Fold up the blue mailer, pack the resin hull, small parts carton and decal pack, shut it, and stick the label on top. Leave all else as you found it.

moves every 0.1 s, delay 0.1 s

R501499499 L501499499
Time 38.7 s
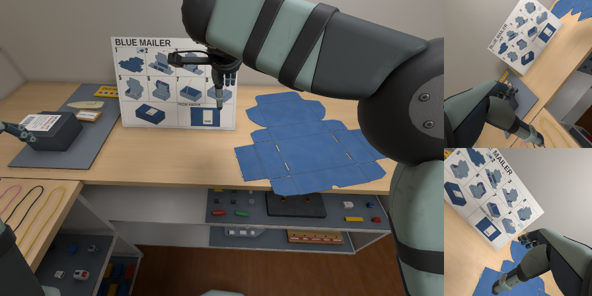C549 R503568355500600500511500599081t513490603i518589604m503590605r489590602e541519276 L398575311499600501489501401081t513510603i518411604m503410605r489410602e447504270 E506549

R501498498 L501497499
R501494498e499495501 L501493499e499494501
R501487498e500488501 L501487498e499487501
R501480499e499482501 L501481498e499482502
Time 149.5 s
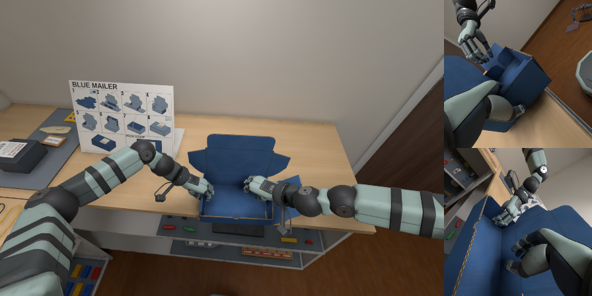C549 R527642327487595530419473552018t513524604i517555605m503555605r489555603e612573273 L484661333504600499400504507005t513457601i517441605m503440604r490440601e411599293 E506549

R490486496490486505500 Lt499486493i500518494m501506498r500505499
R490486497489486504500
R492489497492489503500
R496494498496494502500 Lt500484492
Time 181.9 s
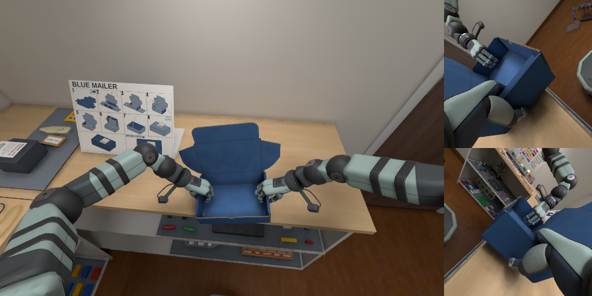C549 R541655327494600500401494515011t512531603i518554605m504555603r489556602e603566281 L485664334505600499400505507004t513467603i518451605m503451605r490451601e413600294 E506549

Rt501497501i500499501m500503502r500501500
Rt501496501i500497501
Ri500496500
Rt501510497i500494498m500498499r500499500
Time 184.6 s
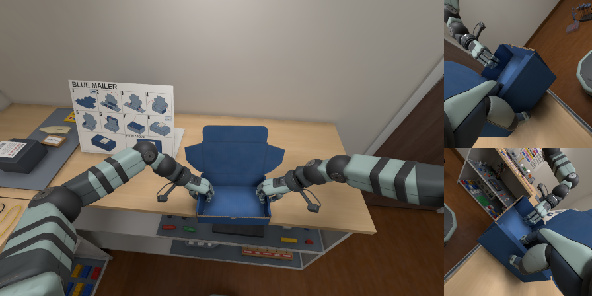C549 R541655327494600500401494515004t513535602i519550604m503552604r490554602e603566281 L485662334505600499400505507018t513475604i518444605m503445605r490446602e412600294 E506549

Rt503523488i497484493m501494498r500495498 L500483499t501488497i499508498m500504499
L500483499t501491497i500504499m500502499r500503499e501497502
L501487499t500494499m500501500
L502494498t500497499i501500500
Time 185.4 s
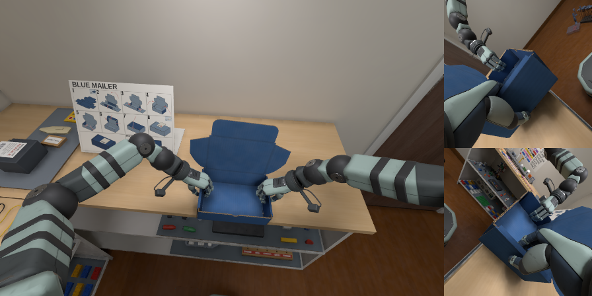C549 R541655327494600500401494515004t513534603i518549604m504552604r490553601e603566281 L485654334504600499400504507014t512474604i518447605m503448605r490449602e411597295 E506549

Lt500499500
hold
Lt501489497i500505498m500502499
Lt503477491i500511496m500505498r500503499
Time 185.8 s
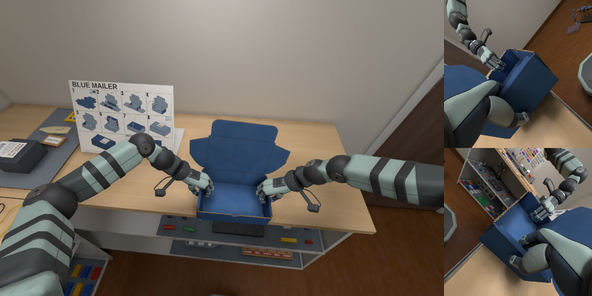C549 R541655327494600500401494515004t513534603i519549604m504552604r490553601e603566281 L485654334505600499400505507016t512476605i518447605m503447605r490449602e412597295 E506549

Lt504468484i499516493m500509496r500505498
hold
Lt504473486i499513494
Lt504474487
hold
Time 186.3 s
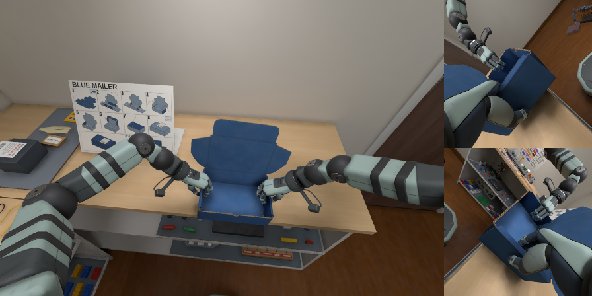C549 R542655327494600500401495515004t513534603i519549604m504551603r490553601e603566281 L485655334504600499400504507004t512469603i516452603m503452603r489452601e411597294 E506549

hold
Li501513495
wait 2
R498501499 L502500499
R498503499 L502502499
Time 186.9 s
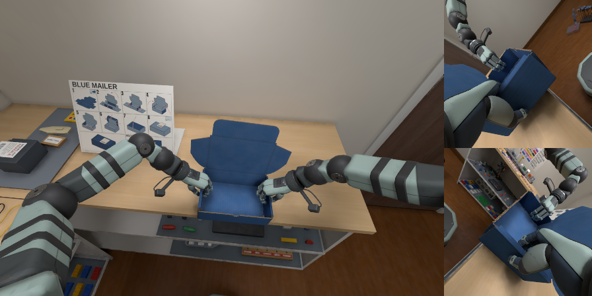C549 R542655327494600500401494515004t513534603i519549604m504551603r490553601e603566281 L485655334504600499400504507004t512469603i517453604m503452603r489452601e411597295 E506549

R498504499 L502504498
R498503499 L502504498
R498503499 L502504498
R498504499 L502503499
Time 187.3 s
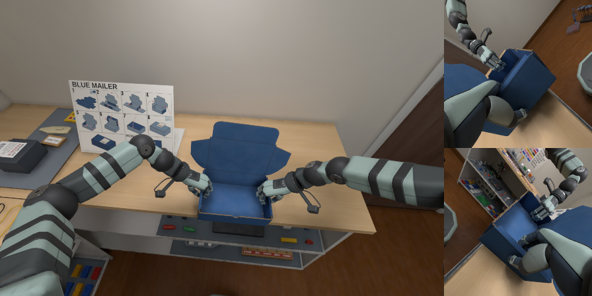C549 R542657327494600500401494515004t513534603i519549604m504551603r490553601e602567282 L485656334504600499400504507004t512469603i517453604m503452603r489452601e412598294 E506549

R498505499 L502504499
R498506499 L502504499
R499508499 L502504499
R499509499 L502504499
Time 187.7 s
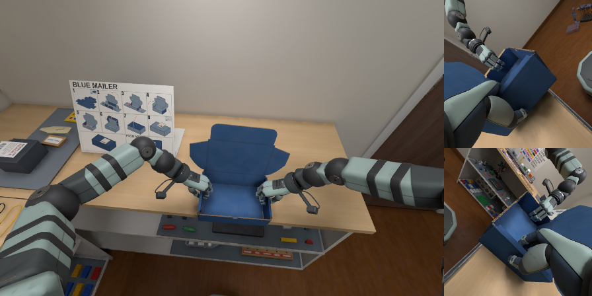C549 R541658328494600501401494515004t513534603i519549604m504551603r490552601e602568283 L485658334504600500400504507004t512469603i517453604m503452603r489452601e412598295 E506549

Rt504525486i498486494r500499500
R500509499
hold
hold
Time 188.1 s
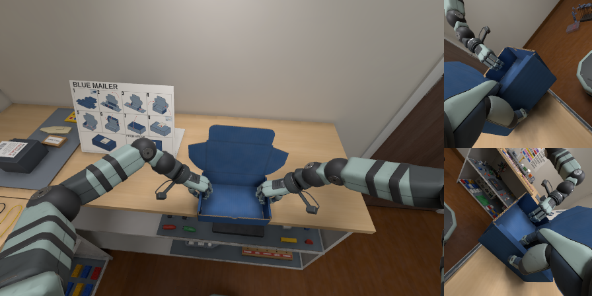C549 R541658328494600501401494515004t513534603i517549604m504551603r490553601e602568283 L484660335504600500400504507004t512469603i517453604m503452603r489452601e412599295 E506549

L503502499t503476489i499510496m501504499
L503504499t502483493i500506497m501502499
L503506499t501487496i500503499m501501500r500501500
L503505499t501490497i500501499m500499500r501500500
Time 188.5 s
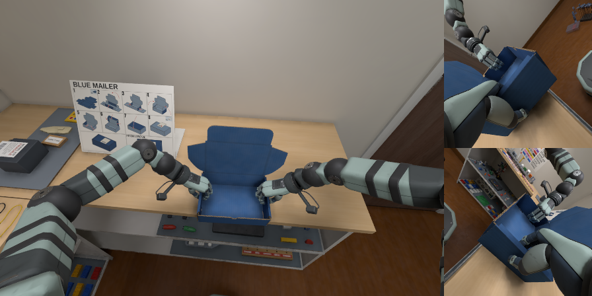C549 R541658328494600501401494514004t513534602i517549604m504551603r490553601e602568283 L485661335504600500400504507005t512470603i517453604m504453603r490453601e413599295 E506549

L503503499t501492498i500500501m500499501r500499500
Lt501493498i500499500m500499501
Lt501494498m500498501r500499501
Lt501494498i500499500r500498501
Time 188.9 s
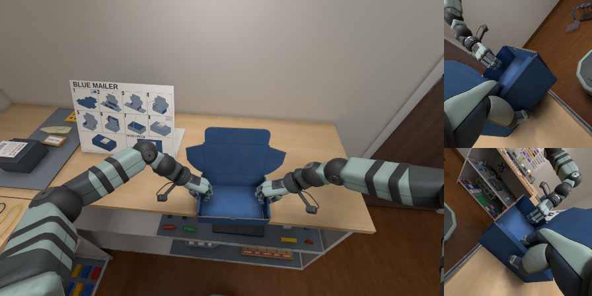C549 R541658328494600501401494514003t513534602i517549604m504552603r490553601e602568283 L485662335504600500400504507008t512472604i517452604m504451604r490452601e413600295 E506549

Lt501495498
R501510499 Lr499500500
R501511499 Lt501495499
R501513499
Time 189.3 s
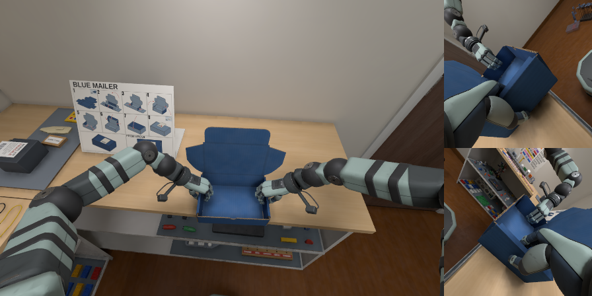C549 R541658328493600501401493514003t513534602i517549604m504552603r490553601e602568283 L485662335504600500400504507011t512473604i517450605m504450604r489450602e413600295 E506549

R501514499 Lr501500500
R501515499
R501515499
R502515498
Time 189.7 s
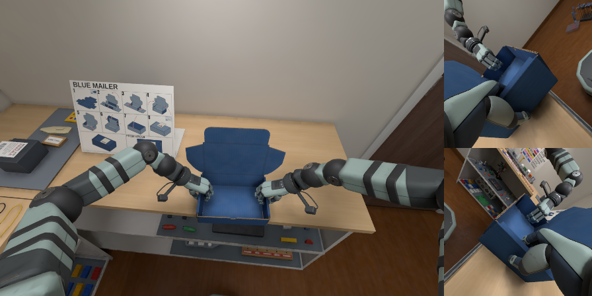C549 R541660328493600501401493514003t513534602i517549604m504552603r490553601e601569284 L485662335504600500400504507011t512474605i517450605m504450604r490450602e413600295 E506549

R502515498
hold
hold
hold
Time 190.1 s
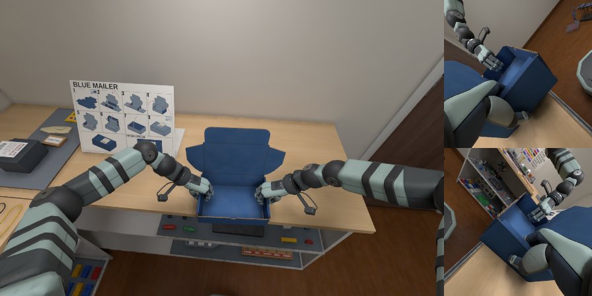C549 R541661328493600501401493514003t513535602i517550604m504552603r490554601e601570284 L485662335504600500400504507011t512474605i517450605m504450604r490450602e413600295 E506549

R501508498 L501500500t501491497
R501505499 L501501500t502482494i500506498m500503499r500502499
R501502500 L501502500t504471487i500513495m500506497r500503499
R501500500 L502502500t504470485i499514494m500507497r500503499
R500500500 L503500499t504471486i499513495m500506498
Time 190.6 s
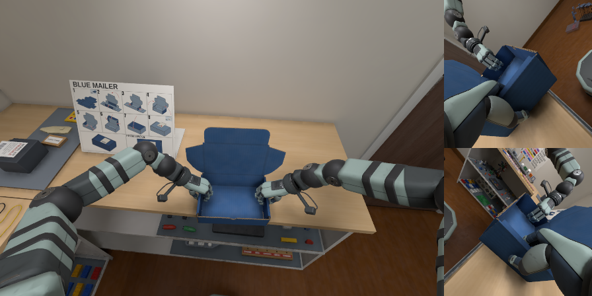C549 R541660328494600500401494515004t513534602i517550604m504552603r490554601e601569284 L485663334504600499400504507005t512470604i518453604m504452603r490452601e413600295 E506549

Lt504472486i499513494m500506498r500503499
hold
hold
R497500498t503519491i500488496m500496499
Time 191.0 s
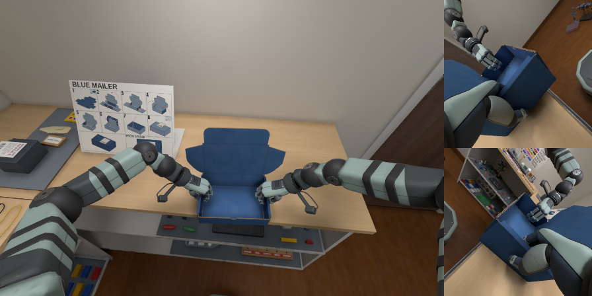C549 R541660328494600500401494515004t513534602i517550604m504552604r490554601e601569283 L485663334504600499400504507004t512469604i518453604m503453604r490453601e413600294 E506549

R496500498t501507498i500496499m500499500r500499500
R495500499t501500500i500501500m500501500r500501500
R495499499t500500499
R495499499t500501499i500502500m500502500r500502500
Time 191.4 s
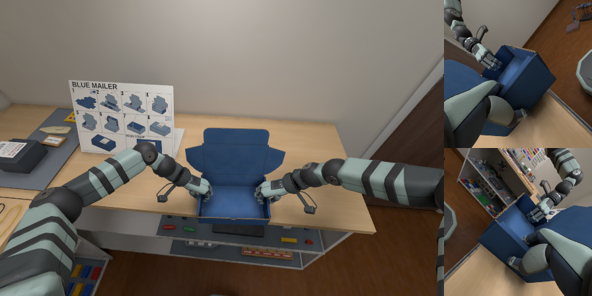C549 R540660328494600500401494515008t513530604i517550605m504552604r490554602e601569283 L484663334504600499400504507004t512469604i518453604m503453604r490453601e413600294 E506549

R495499498i500501500r500502500
R495498499t501503499i500503500m500503500r500503500
R496497499t501497499i500508500m500508500r500507500
R496496499t501491500i500513500m500513501r500510500
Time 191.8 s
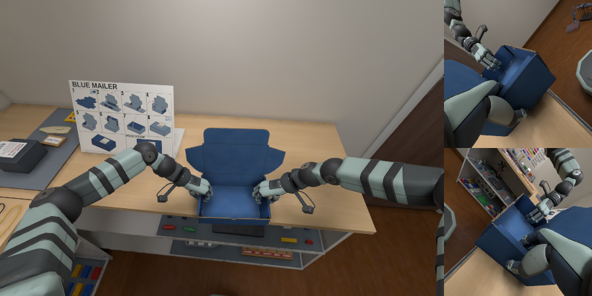C549 R539659328494600500401495515018t512524604i517554605m504555604r490557602e600569284 L485663334504600499400504507004t512469604i518453604m503453604r490453601e413600294 E506549

R495496499t501487500i500517500m499517501r500512501
R496495499t502484499i500519499m499513501r500512500 Lm501507497
R497495499t502483499i500517499m499511501r500512500
R497495499t501483498i500509500m500509500r499512500
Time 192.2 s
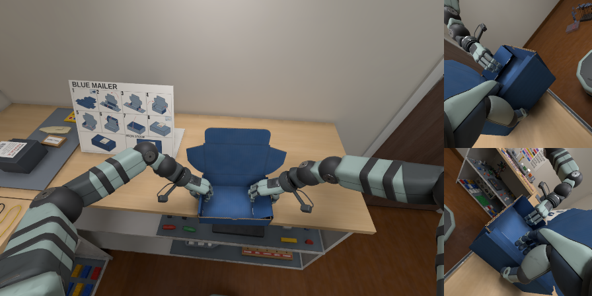C549 R537658328494600500401494515053t513508604i517574605m503573605r490571602e600568284 L485663334505600499400505507004t512469604i518452604m504452604r490452601e413600294 E506549

R497495498t499492500i500503501m500509500e500502500
R497494499t499499501i500498501r500504500
R498493499m500502500r501500500
R496487499500500499500t500504501m500499500r500498500
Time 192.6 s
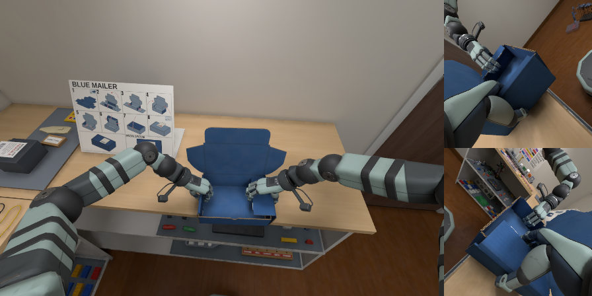C549 R536655328494600500401494515071t513497604i517579605m503583605r489581602e600567284 L485663334505600499400505507004t512468604i518452604m504452604r490452601e413600294 E506549

R495483499500501498500m500497500
R494480499500501497500m500499500 Lt504474486m500508496r501504498
R495480499500501497500i500499500r500499500
R495479499500502498500t500507501i500496501m500499500r500496500
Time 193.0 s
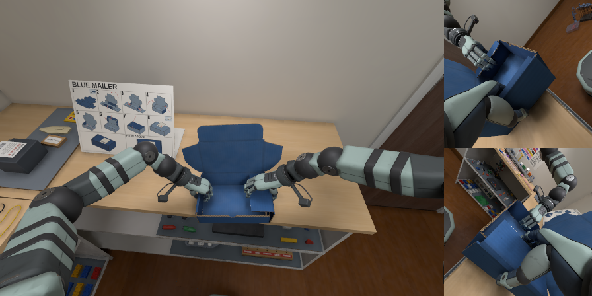C549 R534649328497600500401497516068t512499604i517579605m503581605r489579602e600563283 L485663334505600499400505507004t512469604i518453604m504453604r490453601e413600294 E506549

R496478499499505498500t500511501i500494501m500498500r500495500
R496475498499509499500t501509501i500495501
R497474497500513499500t502507501i500497500r500499500 Lt504472486i499511496r500502499
R497472497500516500500 L500500498
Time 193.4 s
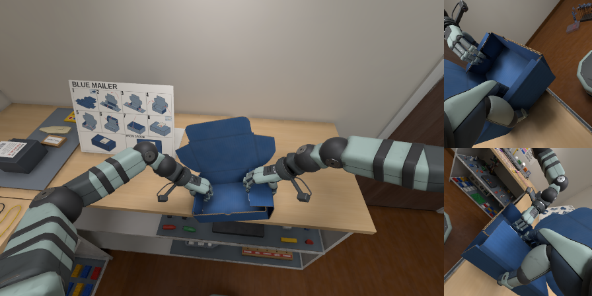C549 R532639328499600499403499525065t510500604i518577606m503579605r490577602e600557282 L485663334505600499400505507004t512469604i518453603m505453603r490453601e413600294 E506549

R498471497500517500500t505505501i499499500m500501500e508489490
R497470497501518500500i499501500r498499501
R497472497501517500500t503507501i500499500r499498501 Li499513494
R498483497500510500500t500499500i501503500m500499500r499501500
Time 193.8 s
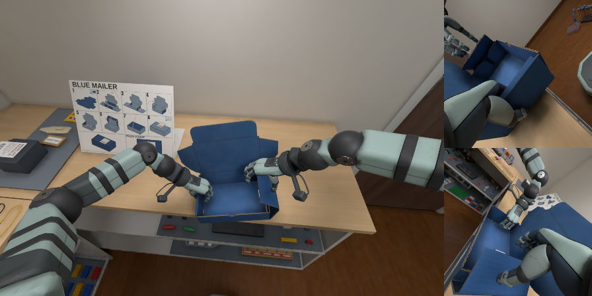C549 R531627327499600500412499547063t514503605i517576606m503580605r490578602e603551277 L485663334506600499400506507003t513468603i517452605m505452604r490453600e413600294 E506549

Lt503475487i500515493
hold
hold
hold
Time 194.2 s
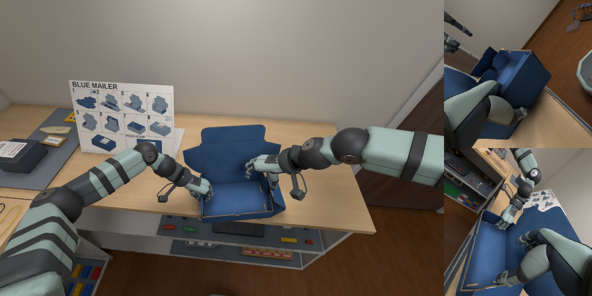C549 R531624327499600500415499552065t513501605i518578606m503579605r489579602e604549276 L485663334505600499400505507003t514468603i517451604m504452604r490454600e413600294 E506549

hold
R501500497 Lt501475487m499509495
R501500497
R501499498
hold
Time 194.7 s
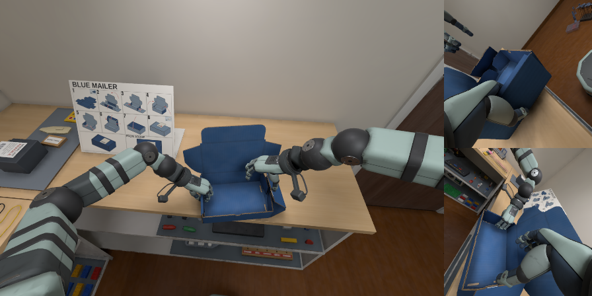C549 R531625326499600500415499552066t513500605i518579606m503579605r489579602e604549276 L485663334505600499400505507003t513468603i517451604m503453603r490454600e413600294 E506549

hold
R498501501500508500500t500497500i500502500m500502500r500502500
R496503504500516500500i500503500
R494504505500519500500m500502500
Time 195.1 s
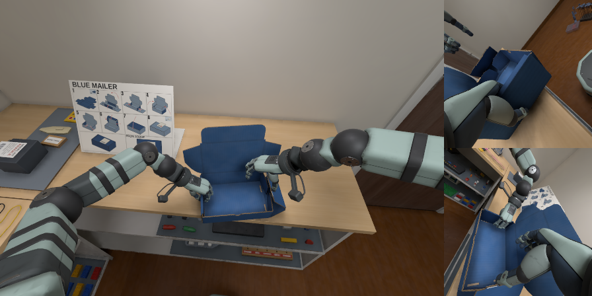C549 R531625327499600500419499559068t513499605i518580606m503580605r489580602e604549276 L485663334505600499400505507003t513468603i517451604m502453603r490454600e413600294 E506549

R494504506500519500500
R495503506501519500500m500501500
R495503506501519500500e488502511
R495503505501518500500 Lt501476488i499516493r500501500
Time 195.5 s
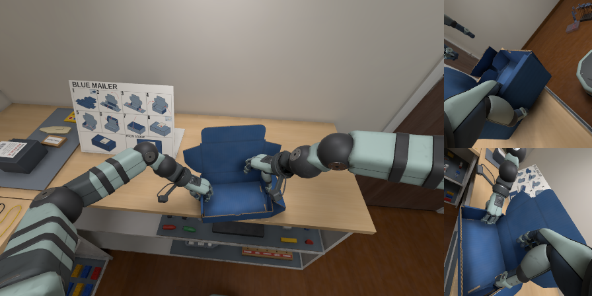C549 R529627330499600501439499579071t513497605i518582606m503581605r489581602e600548279 L485663334505600499400505507003t513468603i517451604m502453603r490454600e413600294 E506549

R495504505500518500500
R495504505500519500500
R495504506501519500500
R495505506501518500500
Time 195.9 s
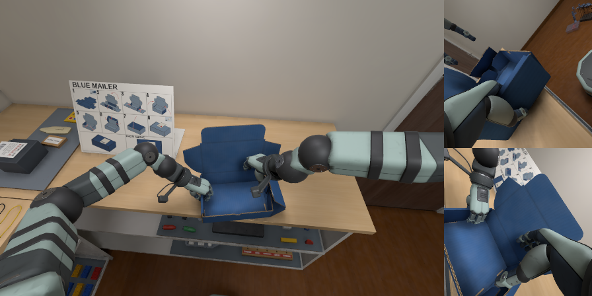C549 R527629333499600501462499593072t513497605i518582606m503581605r489581602e593548284 L485664334505600499400505507003t512468603i514451604m502453603r490453601e413600294 E506549

R496508505501516500500
R498515503500511500500
R501524501500506500500
R504528499
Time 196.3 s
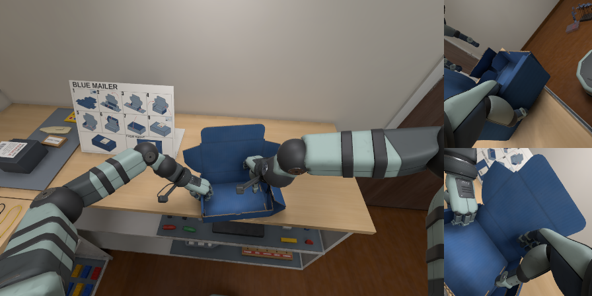C549 R525634335499600502481498598072t513497605i518582606m503581605r489581602e585548289 L485664334505600499400505507003t512468603i514451604m502453603r490454601e413600294 E506549

R505527499 Lt501476488i503517493m502509495r500502499
R510519500e509517500
R515509500
R519503499 Li495512495
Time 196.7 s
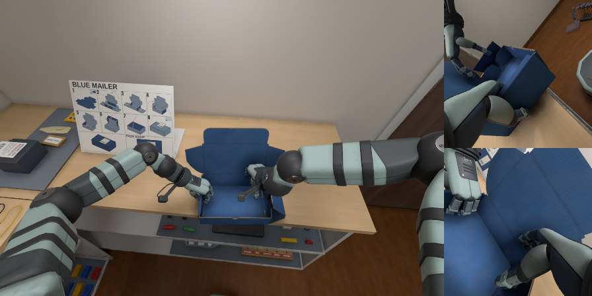C549 R528644335499600502482498598071t513497605i518582606m503581605r489581602e585555291 L485663334505600499400505507003t513469604i523454604m504453603r490452601e413600294 E506549

R521501500 Lt500473487i494509496
R521501501r500501500
R520501501 Lt501474487i497512494
R520500501
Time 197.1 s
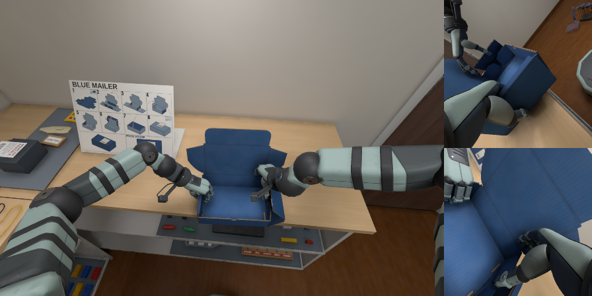C549 R537645336499600502482498598072t513497605i518582606m503581605r489582602e592556287 L485663334504600499400505507004t512469604i519453605m504453603r490452601e413600294 E506549

R518500500
R512500499t500502500i499499500m500499500
Rt500507501i499496501m500497500
R501499499t500512501i499494501m500496500 Lt503475488i500513494
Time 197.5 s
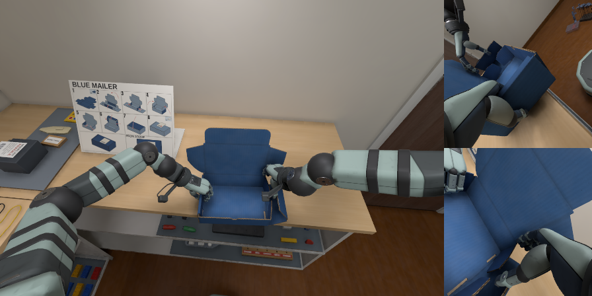C549 R543645336499600502482498598070t513498605i518581606m503581605r489582602e597556284 L485663334504600499400504507004t511469604i516452604m504453603r490452601e413600294 E506549

Rt500498499i500501499m500501500
R500500499500501500500t500492499i500505499m500505500r500502500
R499501494499504500500t499489499i501507499m500506500r500503500
R498502489499507500500
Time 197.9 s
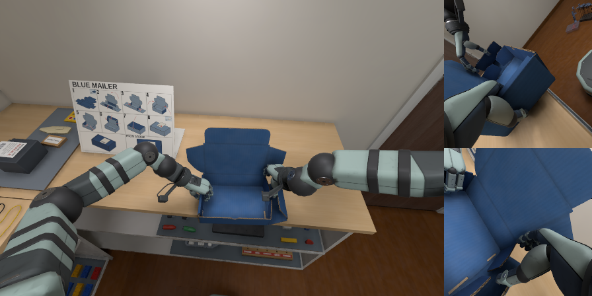C549 R543645336499600502483498599071t513498605i517582606m503582605r489583602e598556284 L485663334504600499400505507004t511469604i516452604m504453603r490452601e413600294 E506549

R497502486499508500500
R498503487498507500500
R499504489499505500500
R500505492
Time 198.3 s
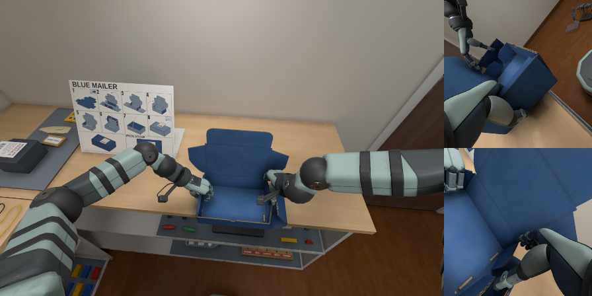C549 R542646331499600500494500600078t512494605i518584605m503584605r489585602e595556286 L485663334505600499400505507004t511469604i516453604m504452603r490452601e413600294 E506549

R500504495500501500500e499505502
Rr501499500e500504501
hold
hold
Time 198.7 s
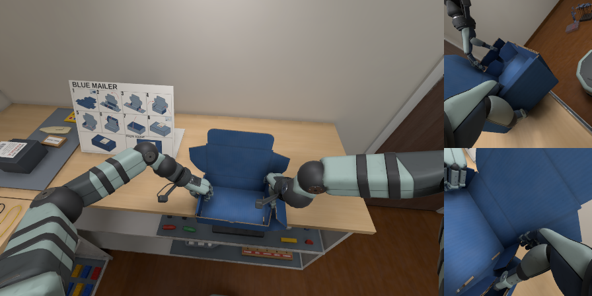C549 R542648330499600500495500600078t512494605i518584605m503584605r490585602e594557286 L485663334504600499400505508004t510469604i516453604m504452603r490451601e413600294 E506549

hold
Rr500499501 Lt505475488i501512495m500510494
hold
R500499500
hold
R500499499
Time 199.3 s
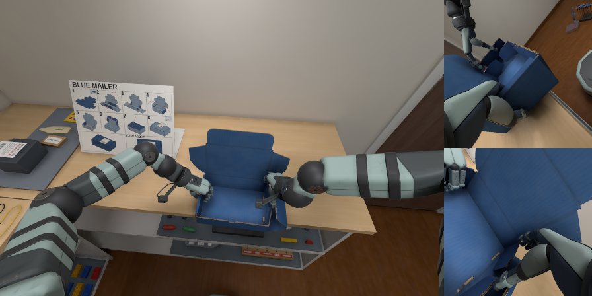C549 R542648330499600499495500600078t512494605i518584605m503584605r490585602e594557286 L485663334505600499400505508004t511469604i518453604m502452603r490451601e413600294 E506549

hold
Rr499500500
R497499499
R491499500
R486499502
R485499502r500500499
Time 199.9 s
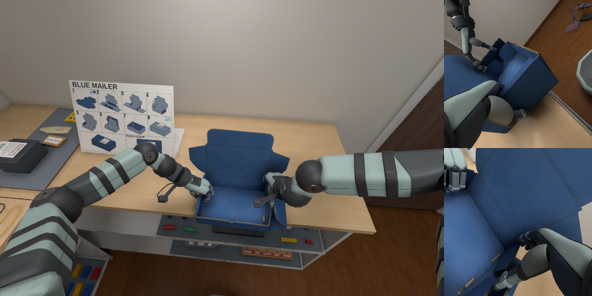C549 R540648330499600500495500600078t512494605i518584605m503584605r489585603e593557287 L485663334504600499400504508004t511469604i518453604m502452603r490451601e413600294 E506549

R487499495500503500500
R492499482500507500500
R500499479500508500500r501499500
R509499487e503502499
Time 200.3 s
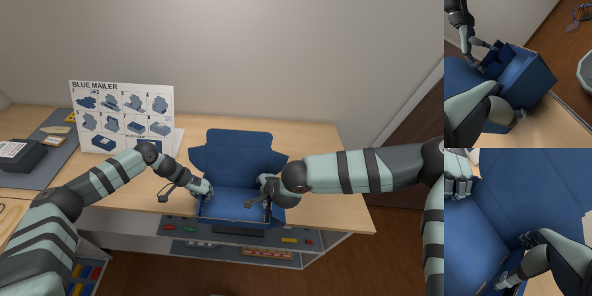C549 R535648328499600499500501600077t512494605i518584605m503584605r489585602e586556290 L485663334505600499400505507004t511469604i518453604m502452603r490452601e413600294 E506549

R515500495r500500501e514504494 Lt505475488i499512495m502510494r500505498
R517500497
R514500497
hold
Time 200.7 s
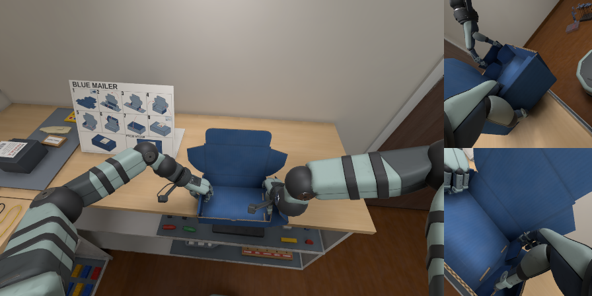C549 R540648325499600499504501600078t512494605i518584605m503584605r490585602e590557289 L485663334504600499400505507004t512469604i518453604m504453603r489452601e413600294 E506549

hold
hold
hold
R489499501
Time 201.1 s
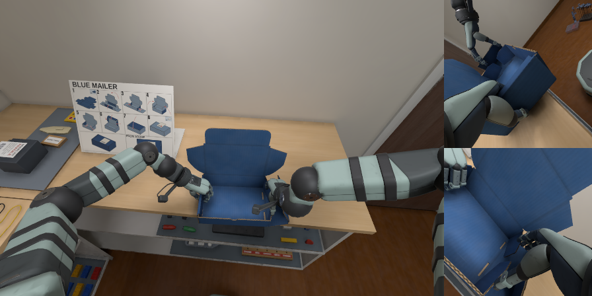C549 R542648324499600499504501600078t512494605i518584605m503584605r489585602e592557288 L485663334504600499400505507004t512469604i519453604m504453603r489453601e413600294 E506549

R479499503
R484499508500496500500
R496499512500493500500
R508499509500495500500
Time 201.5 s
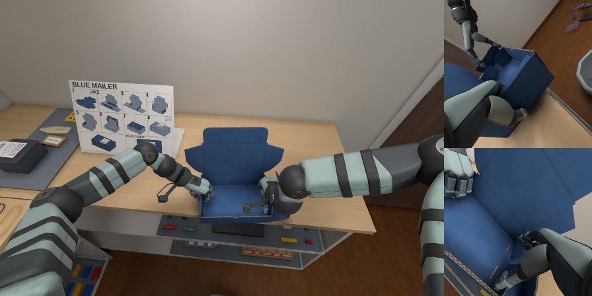C549 R536647326499600499501501600078t512494605i518584605m503584605r489585603e587556290 L485663334505600499400505507004t513469604i519452605m504453603r489454600e413600294 E506549

R514500502
R515500498
R513500498
R508500499
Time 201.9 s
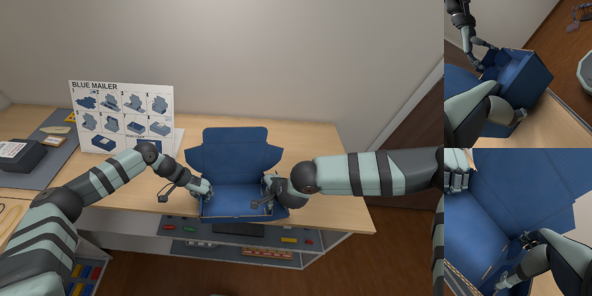C549 R540648329499600499497501600078t512494605i518584605m503584605r489585603e592557288 L485663334504600499400504507004t513469604i519452605m504453603r489454600e413600294 E506549

hold
Lt502475488i498514494m500509495
hold
R499499498
R491499498e493503505
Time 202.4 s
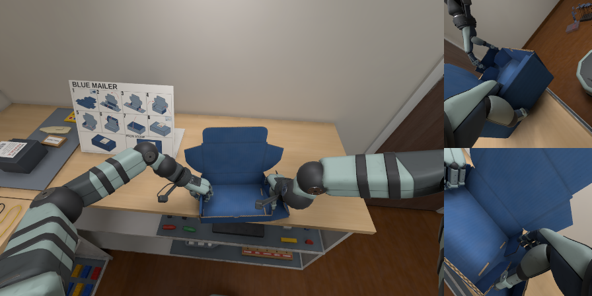C549 R542648329499600499497501600078t512494605i518584605m503584605r489585603e594557286 L485663334504600499400505507004t513469604i517452605m504453603r489454600e413600294 E506549

R482498498e486503509
R478498499
R479498498
R486499498
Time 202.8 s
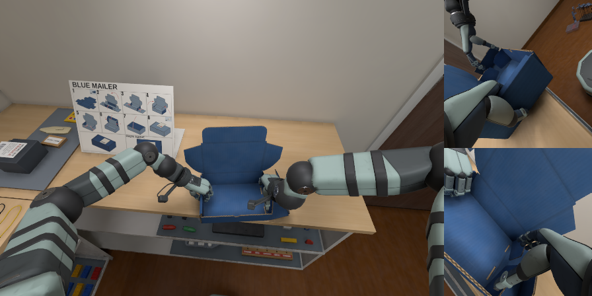C549 R536648329499600499497501600078t512494605i518584605m503584605r489585603e589557290 L485664334504600499400504507004t513469604i517452605m503453603r489454600e413600294 E506549

hold
hold
hold
hold
